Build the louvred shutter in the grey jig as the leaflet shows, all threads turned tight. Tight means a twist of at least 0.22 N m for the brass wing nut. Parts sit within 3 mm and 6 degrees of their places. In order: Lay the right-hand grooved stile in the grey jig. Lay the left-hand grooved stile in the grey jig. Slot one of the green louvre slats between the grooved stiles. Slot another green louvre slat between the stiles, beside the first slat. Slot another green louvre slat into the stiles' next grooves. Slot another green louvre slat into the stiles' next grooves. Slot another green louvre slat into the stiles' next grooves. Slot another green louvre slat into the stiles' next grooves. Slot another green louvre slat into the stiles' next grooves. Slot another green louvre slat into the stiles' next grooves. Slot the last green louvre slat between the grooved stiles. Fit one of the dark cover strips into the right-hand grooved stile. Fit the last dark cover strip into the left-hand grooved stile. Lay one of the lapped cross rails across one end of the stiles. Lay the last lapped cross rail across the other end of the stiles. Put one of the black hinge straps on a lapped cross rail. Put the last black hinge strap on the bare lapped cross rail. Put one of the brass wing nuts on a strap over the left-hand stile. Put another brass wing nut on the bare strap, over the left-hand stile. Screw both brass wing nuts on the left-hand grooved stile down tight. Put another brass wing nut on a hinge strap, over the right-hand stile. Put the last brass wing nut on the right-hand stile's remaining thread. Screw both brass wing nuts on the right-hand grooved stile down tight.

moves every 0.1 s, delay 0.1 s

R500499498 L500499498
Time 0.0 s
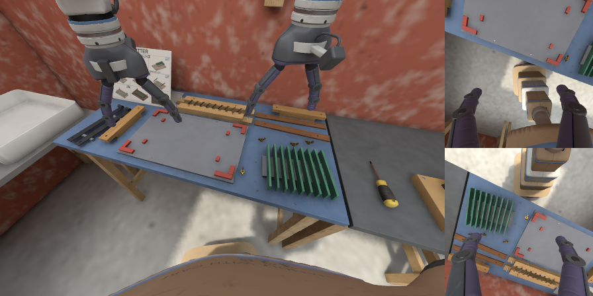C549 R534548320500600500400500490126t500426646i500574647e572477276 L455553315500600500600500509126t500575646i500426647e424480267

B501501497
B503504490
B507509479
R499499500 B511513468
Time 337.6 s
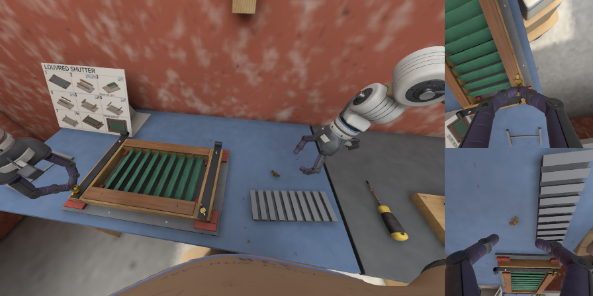C549 R562601320465594499500499400055t500460640i500532632e623518282 L403585291502600505458506409000t500507645i500493646e368506247

R486511509500459508500
R485512508499459508500t500503496e463508534
R485513508497460507500t500503496
R487519506497468505500t500504495e455514533
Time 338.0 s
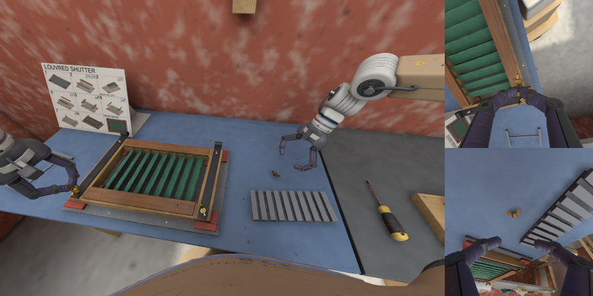C549 R556607323463589475555499416049t500465633i500531631e609521295 L403585291502600505458505409000t500507645i500493646e368505246

R491525505499478504500t500501502i500497499
R496529501500489502500t500499501i500500499
R500527499t500501499
R501519499i500502500
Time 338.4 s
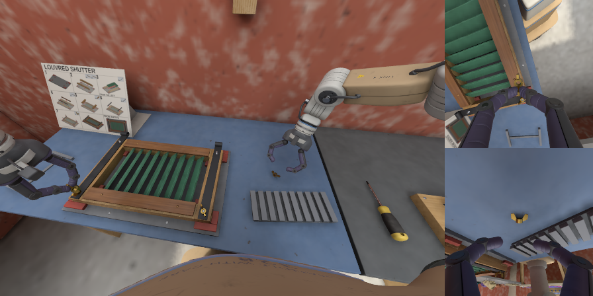C550 R554618324466587465571500429048t500466633i500530630e599528302 L403585290502600505458505409000t500507645i500493646e369506246

R501510499 L501498499
R500503499
hold
R501499499
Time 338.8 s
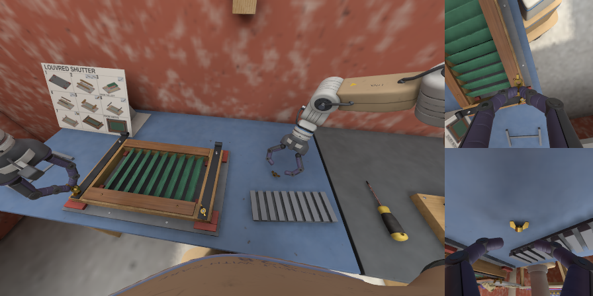C549 R554622324466588466570500429047t500468630i500532630e599530302 L403585291502600505458505409000t500507645i500493646e369506246

R501499499
hold
hold
hold
R499499499 L501498499
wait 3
R501498498
hold
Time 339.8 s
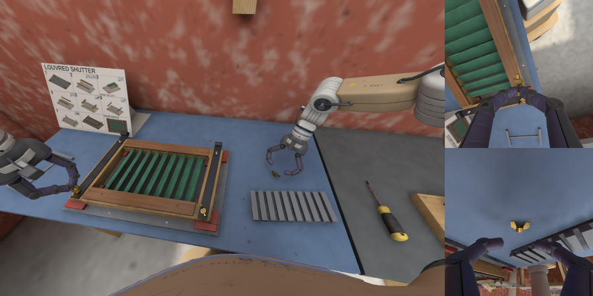C549 R554622324466588466570500429047t500468630i500532630e599530302 L403585291502600505458505409000t500507645i500493646e369505246

hold
hold
hold
R501507499
R501514499500501500500
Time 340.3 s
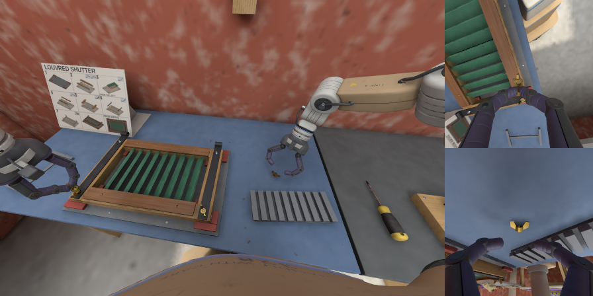C549 R554622324466588466570500429047t500468630i500532630e599530302 L403585291502600505458505409000t500507645i500493646e369505246

R502516498500502500500
R502514499
R501513499
R500510499
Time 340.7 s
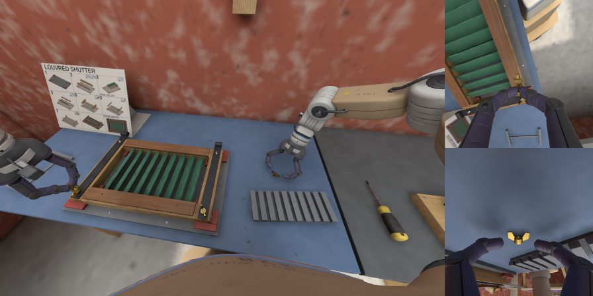C549 R554629324465588466569500428047t500468630i500532630e598535303 L403585291502600505458505409000t500507645i500493646e369505246

R500507499
R500504498
hold
hold
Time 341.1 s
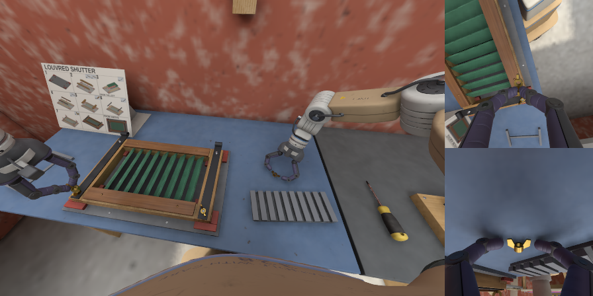C549 R554631324465588467569500428047t500468630i500532630e598537303 L403585291502600505458505409000t500507645i500493646e369506246

hold
Rt500509500i500490500
Rt500504500i500491498
Rt500512496i500481493
Rt500514493i500477488
R501499499t500512495i500483493
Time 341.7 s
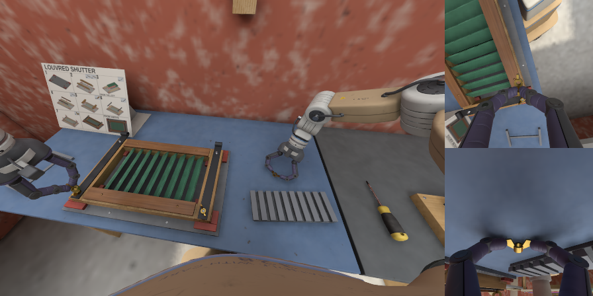C549 R554632324465588467569500428033t500474629i500523628e598537303 L403585291502600505458505409000t500507645i500493646e369505246

Rt500508497i500488496
Rt500505499i500493499
Rt500505498i500491497
Rt500506498i500490497
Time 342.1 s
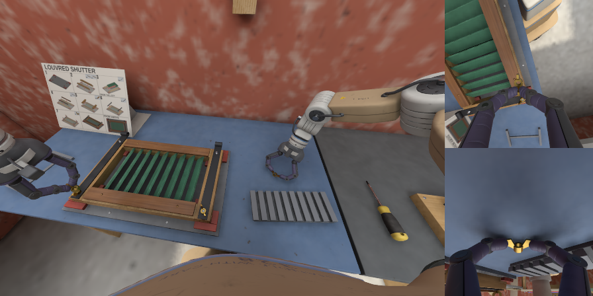C549 R554632324465588467569500428032t500475629i500523629e598537303 L403585291502600505458505409000t500507645i500493646e369505246

Rt500503499i500494498
Rt500501499i500497499
R501496498
R501488499
R500481499
R500476499
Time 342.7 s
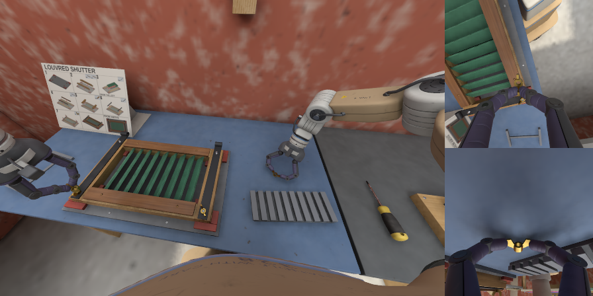C550 R554629324465588467569500428032t500475629i500523629e599534303 L403585291502600505458505409000t500507645i500493646e369505246

R500476498
R499477499
R499482498501506499500
R498488497503516496500
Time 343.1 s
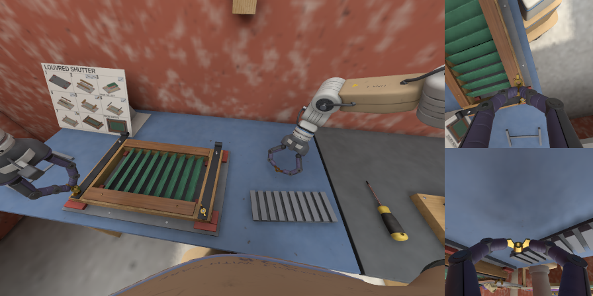C549 R554620324465588467569500427032t500475629i500523629e601529301 L403585291502600505458505409000t500507645i500493646e369505246

R497493497504524494500
R496496497504526493500
R495497497504527492500
R495497497503527492500
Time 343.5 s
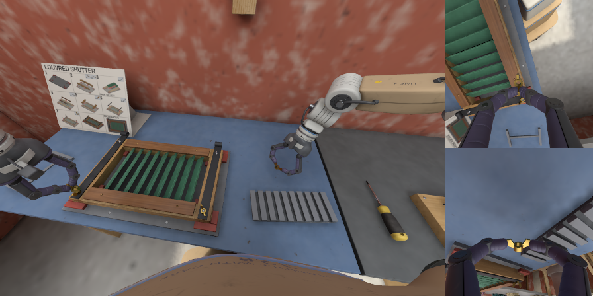C549 R552618324465592484541500409032t500475629i500523629e610529296 L403585291502600505458505409000t500507645i500493646e368505246

R495498497502527492500
R494498497502527492500t500501500
R494497498501527491500
R494497497500527491500t500503500i500495499e484493509
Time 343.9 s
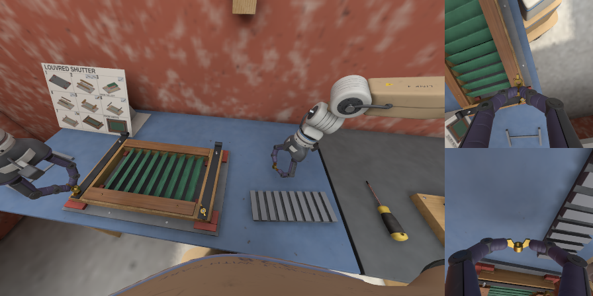C549 R550617323472596497509500400032t500475629i500523629e611529295 L403585291502600505458505409000t500507645i500493646e369505246

R494498498499526491500t500504500
R494498498498527491500t500505499i500494498
R494498498497527491500t500506498i500492497
R495498498496527492500
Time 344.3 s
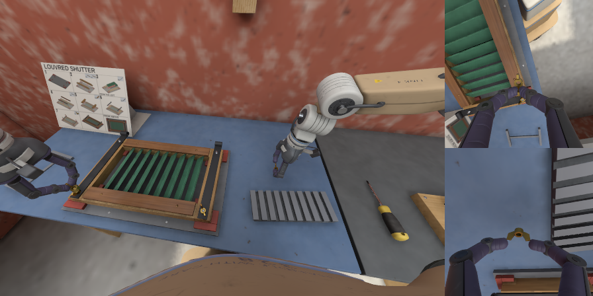C549 R548616323485599505471500404031t500475630i500523630e604527299 L403584291502600505458505409000t500507645i500493646e369505246

R495498498496527492500t500507497i500490496
R495498498495527493500e472492509
R495498499494527493500e472489508
R495498500494527494500t500506497i500491496e472494507
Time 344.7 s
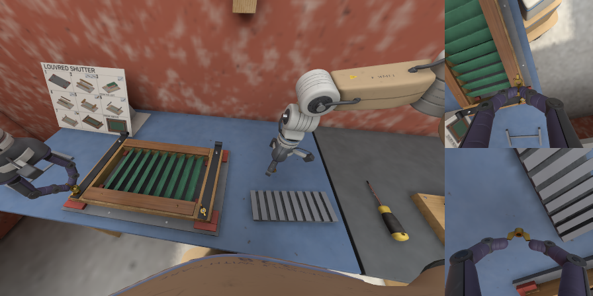C549 R546616323499600501434500425031t500475631i500523630e591523304 L403584291502600505458505409000t500507645i500493646e369505246

R495498499493527494500e475496506
R496499499493527495500i500491497e478496504
R496498499493526496500
R496498499492527497500t500506498i500492497e483502503
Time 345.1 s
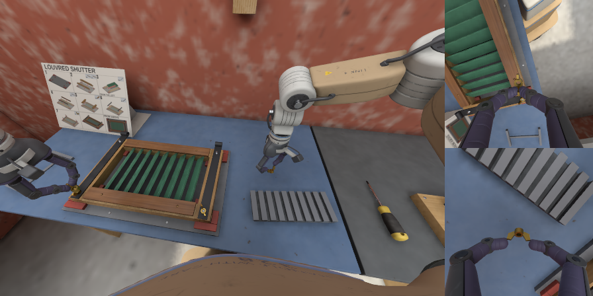C549 R544616323505599490410500456031t500475630i500523630e582522306 L403585291502600505458505409000t500507645i500493646e369505246

R496498499491527497500e486502503
R497498500492527498500t500505498i500493497e489504502
R497499499492526499500i500492497
R498499499491526501500e498506501
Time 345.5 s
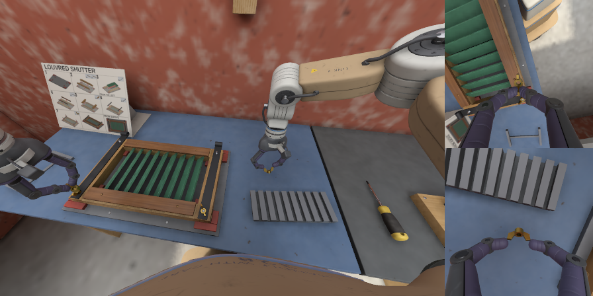C549 R542615322502597476400501493031t500475631i500523630e578524307 L403584291503600505458505409000t500507645i500493646e369505246

R497498499491527502500t500503499i500495498
R498498499492526502500
R498499498493521502500
R500499499496511501500i500496498
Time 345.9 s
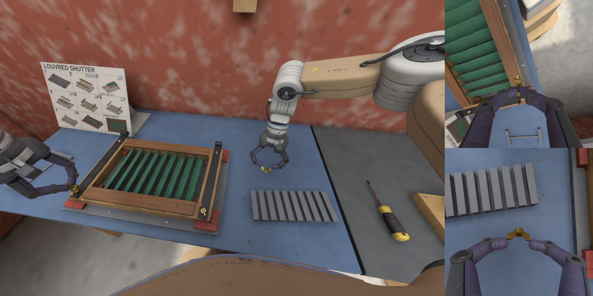C549 R540615322491594467403500526031t500475631i500523630e580526307 L403584291502600505458505409000t500507645i500493646e369505246

hold
hold
Rt500502499
R500499498499505501500
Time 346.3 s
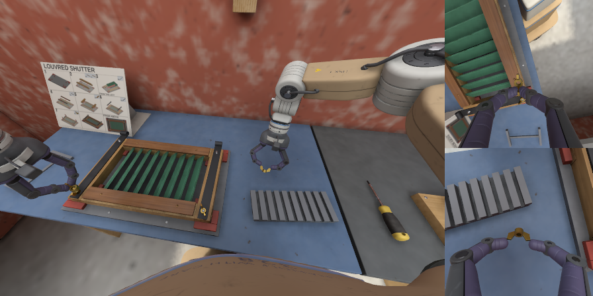C549 R540615322487593465406500535031t500475631i500523630e581527307 L403584291502600505458505409000t500507645i500493646e369505246

R499499498496516502500
R498499498493524504500
R498499498493526505500
R498498498493527506500
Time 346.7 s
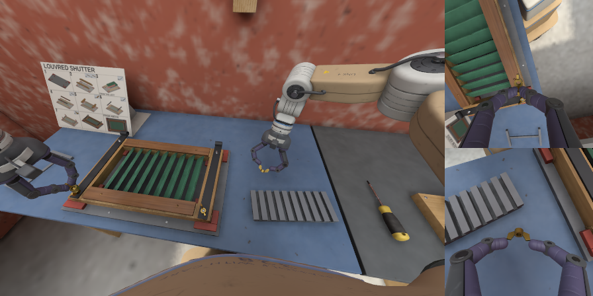C549 R539615322475590463417500556031t500475631i500523630e586530307 L403584291503600505458505409000t500507645i500493646e369505246

R498498497493527507500e533515490
R498499497494527508500
R497499497495527508500t500503498
R497499497496527508500t500504498i500495498
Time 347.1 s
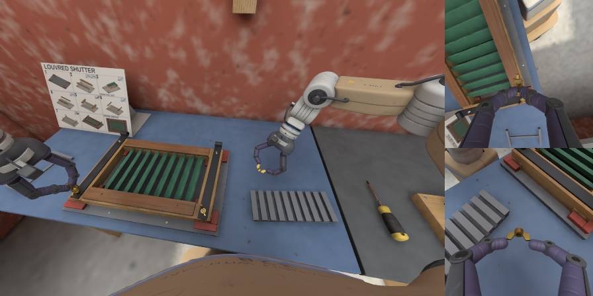C549 R537615322454583469444500583031t500475631i500523630e599537302 L403585291502600505458505409000t500507645i500493646e369505246

R497498497496527508500
R497499497497527509500t500505498i500494498
R497499497498527509500i500493497
R497498496499527510500i500492497
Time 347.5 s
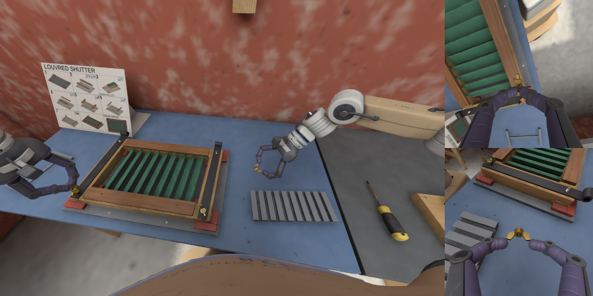C549 R534615321435575489484500599031t500475631i500523630e617547290 L403584291503600505458505409000t500507645i500493646e368505246

R496498496500527510500e527512470
R496499496501527510500
R495499496501527509500
R495499496502527509500
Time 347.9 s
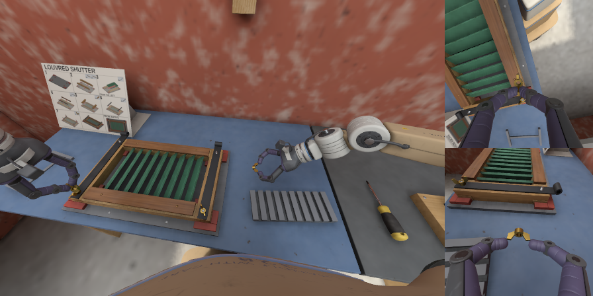C549 R533615321427567513517500598031t500475631i500523630e625551281 L403585291502600505458505409000t500507645i500493646e368505246

R495499496503527509500
R495499496505527509500
R494498496506526508500
R493498495506526508500
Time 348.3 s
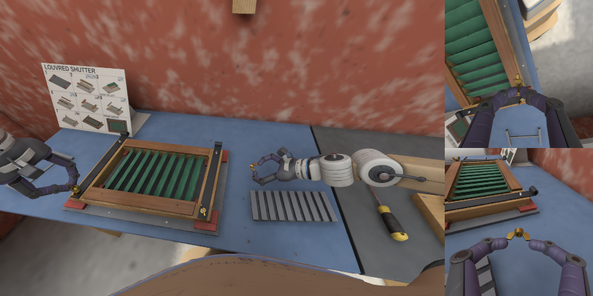C549 R530614321430557544553500585031t500475631i500523630e630557272 L403585291502600505458505409000t500507645i500493646e369505247

R493498496507527508500
R492499496507527507500
R492499496508527505500
R493501496508527504500e430593451
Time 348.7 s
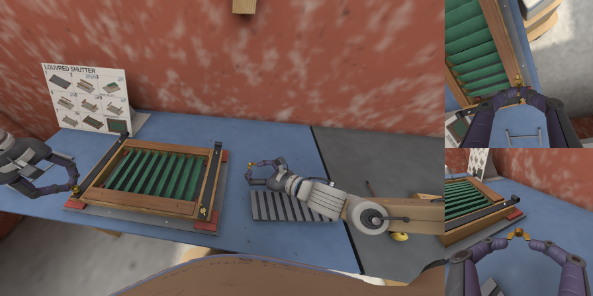C549 R527613321449543574583501556031t500475631i500523630e620583263 L403585291502600505458505409000t500507645i500493646e368505247

R495504496508528503500e415583436
R498508497507525502500e423556439
R499511498506518500500e448528455
R499516500504510499500e474512474
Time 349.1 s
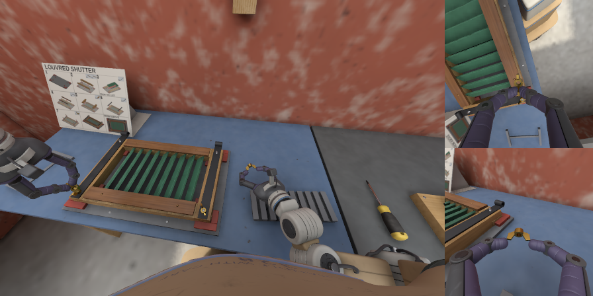C549 R527615320472537589596502529031t500475631i500523630e598604246 L403585291503600505458505409000t500507645i500493646e369505247

R499519500t500504498i500494498
R500519499i500495498
R500517499t500503499i500497499
R500512499
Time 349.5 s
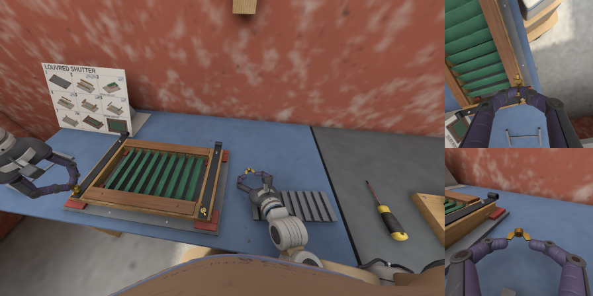C549 R527623320478535591597500524031t500475631i500523630e592607239 L403585291502600505458505409000t500507645i500493646e369505247

R500506499
R501502499t500502499
hold
hold
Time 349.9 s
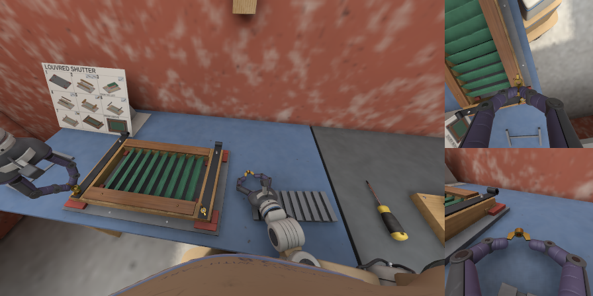C549 R527626320478535591597500524031t500475631i500523630e593607239 L403585291502600505458505409000t500507645i500493646e369505247

R500499500
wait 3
R501499499
R501500499
R501502499
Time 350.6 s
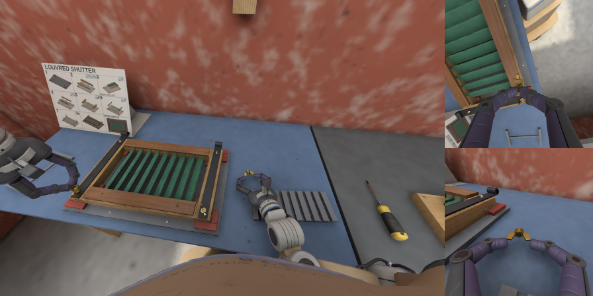C549 R526626321477535591597500524031t500475631i500523630e592607239 L403585291502600505458505409000t500507645i500493646e369505247

R501502499
R501502499
R501501499
hold
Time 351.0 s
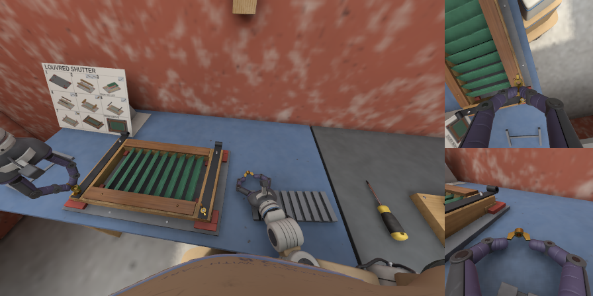C549 R526628321477535591597500524031t500475631i500523630e593607239 L403585291502600505458505409000t500507645i500493646e369505247

R501500499
hold
hold
hold
Rt500501499i500498499
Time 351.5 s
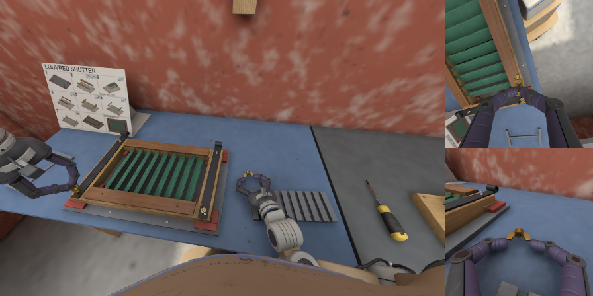C549 R526628320477535591597500524031t500475631i500523630e593607239 L403585291502600505458505409000t500507645i500493646e369505247

Rt500501500i500499500
R501498499t500498500i500502500
Rt500495500i500505500
Rt500492500i500509500
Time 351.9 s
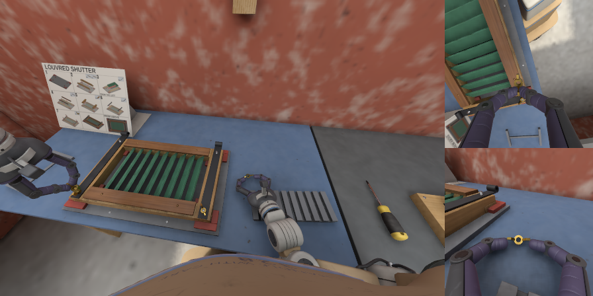C549 R526628320477535591597500524034t500474631i500524630e593607239 L403585291502600505458505409000t500507645i500493646e369505247

Rt500494500i500507500
hold
hold
hold
hold
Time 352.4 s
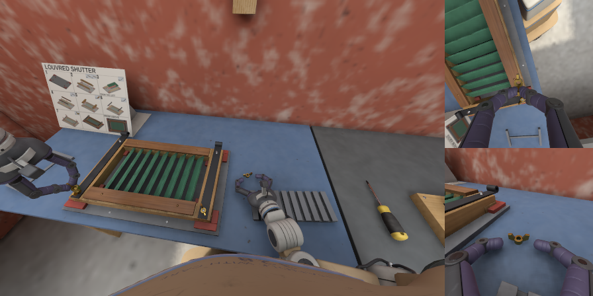C549 R526628320477535591597500524047t500467631i500531631e593607239 L403585291502600505458505409000t500507645i500493646e369505247

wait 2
R501489499
R501479499
R500473499
R500472499499500500500
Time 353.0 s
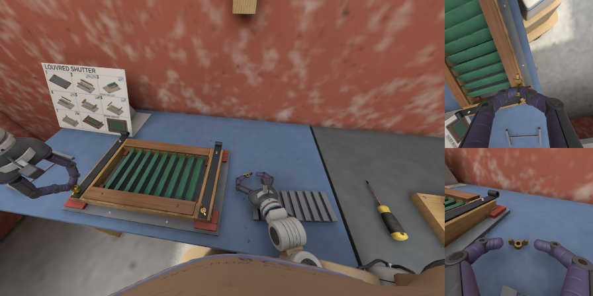C549 R526621320477535591597500524047t500468631i500531631e591607238 L403585291502600505458505409000t500507645i500493646e369505247

R501477499494500498500e477506492
R501487499493500498500e478506492
hold
hold
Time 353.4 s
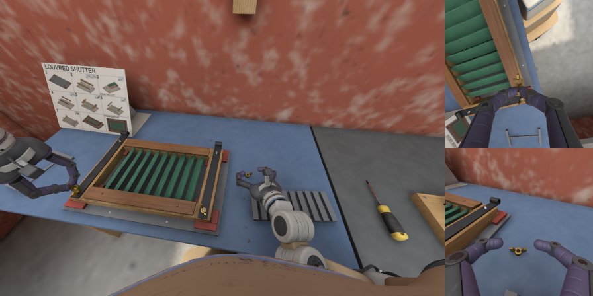C549 R526615320478541588597500525047t500468631i500531631e585609236 L403585291503600505458505409000t500507645i500493646e369505247

hold
hold
hold
Re502499508
Re504498515
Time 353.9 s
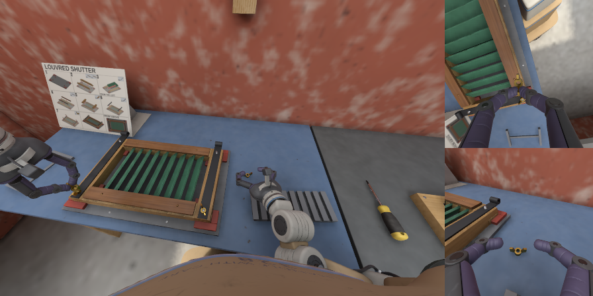C549 R526616320478541588597500524047t500468631i500531631e585609237 L403585291502600505458505409000t500507645i500493646e369505247

R502497503e506497523
R507493515e508496527
R513487529e510495524
R517482539e515492526
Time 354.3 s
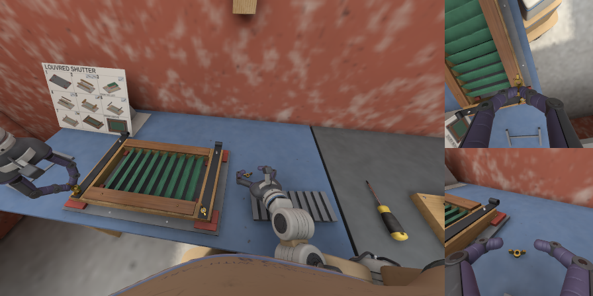C549 R528614325478541589597500524047t500468631i500531631e589607246 L403585291502600505458505409000t500507645i500493646e369505247

R518479540e521486534
R518474540
R515470537
R512468531
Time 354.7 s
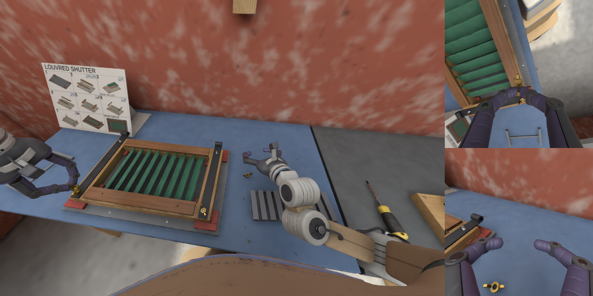C549 R535605341478541588597499524047t500468631i500531631e597600260 L403585291502600505458505409000t500507645i500493646e369505247

R509469525
R507470521t500500499e519482516
R505472518e499499503
R505479513e476516494
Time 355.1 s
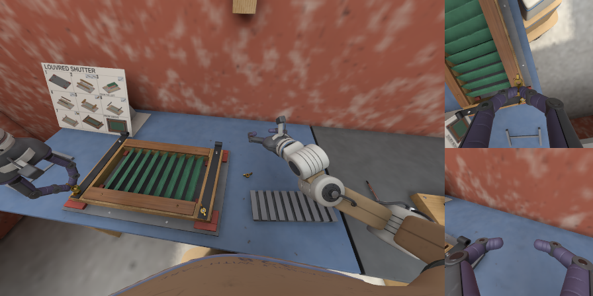C549 R539592353479541589597499524047t500468630i500531631e603594268 L403585291502600505458505409000t500507645i500493646e369505247

R503488508e470519492
R502494504e479512496
Re490505499
hold
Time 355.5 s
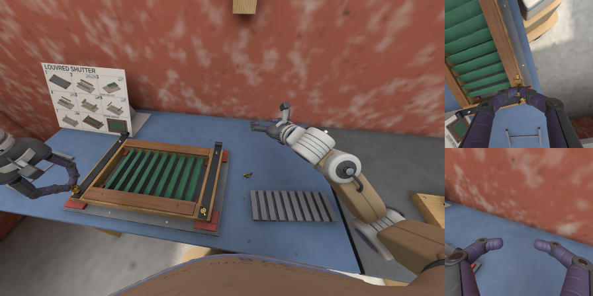C549 R540588356478541589597500524047t500468630i500531631e595599266 L403585291502600505458505409000t500507645i500493646e369505247

hold
hold
hold
R496496500502498499500
R488491501504494496500
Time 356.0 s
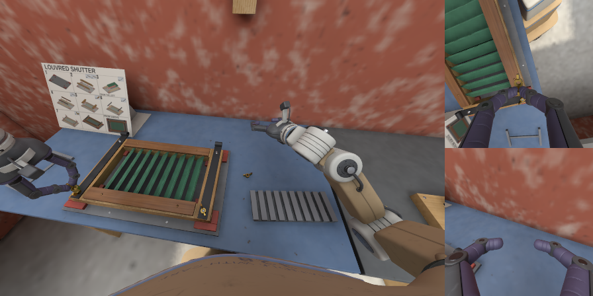C549 R540588356478541588597500525047t500468630i500531631e595599266 L403585291502600505458505409000t500507645i500493646e369505247

R478484502508489492500
R467478502512483488500
R457473500516478484500
R448470496519473480500
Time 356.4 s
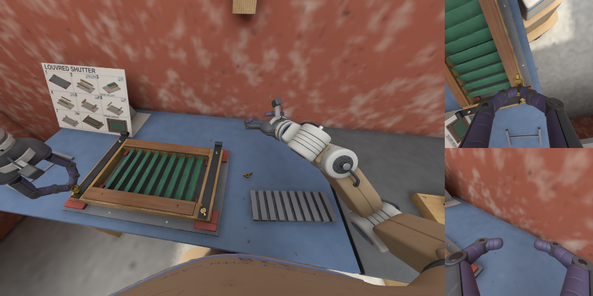C549 R531582358469535589592486537047t500468630i500531631e595597270 L403585291502600505458505409000t500507645i500493646e369505247

R442470490523469476500e497478532
R438471483527466472500e500471536
R439476476530463468500e500465537
R442484470533461465500e499460536
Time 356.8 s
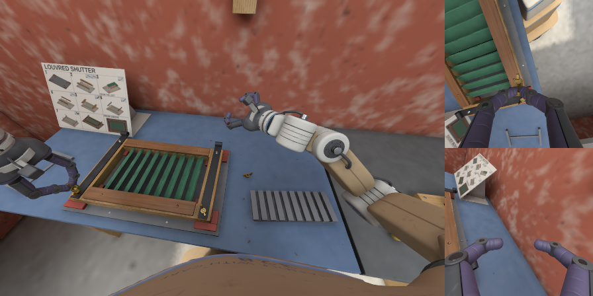C549 R507570354443523579559444558047t500468630i500531631e593588283 L403585291502600505458505409000t500507645i500493646e369505246

R449493465535459463500e499455534
R458503462536458462500e499450532
R468512459537456460500e496445530
R479520458538454459500e493441527
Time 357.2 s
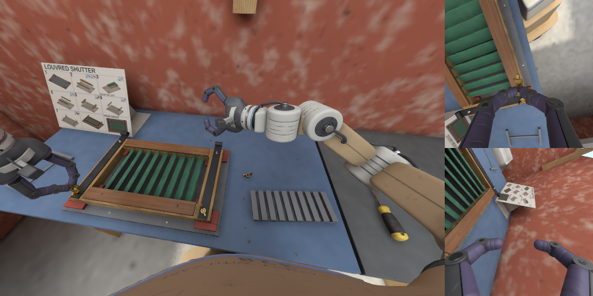C549 R482568339417530548481405527047t500468630i500531631e591566299 L403585291502600505458505409000t500507645i500493646e369505246

R493526460538453459500e491438522
R510530467535453459500e492437516
R527529478530456461500e491438510
R542524488526458462500e492436504
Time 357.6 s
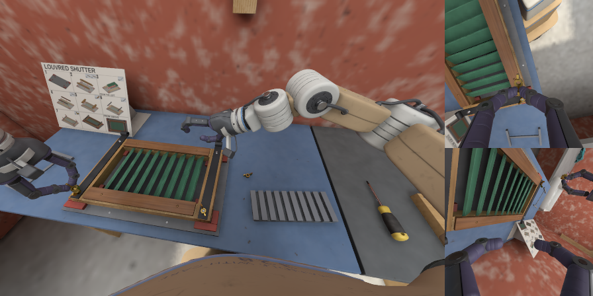C549 R481580323423561517439436453047t500468630i500531631e589541306 L403585291502600505458505409000t500507645i500493646e369506246

R553518497520463464500e493440499
R560508503516466465500e491440494
R559501503513468468500e488443490
R551496498510468471500e483450489
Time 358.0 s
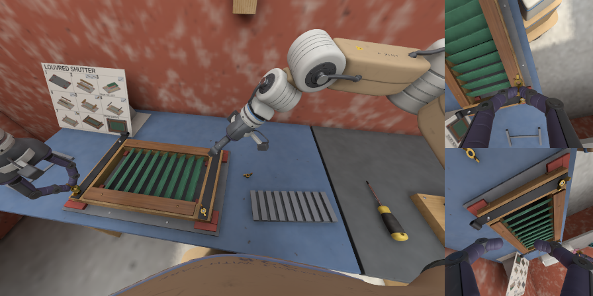C549 R500587322451587506451478416047t500468630i500531631e587523305 L403585291502600505458505409000t500507645i500493646e369505246

R538495493507467475500e477458489
R528496489505467478500e473464489
R521497489503470482500e473472490
R516497491501475486500e477479491
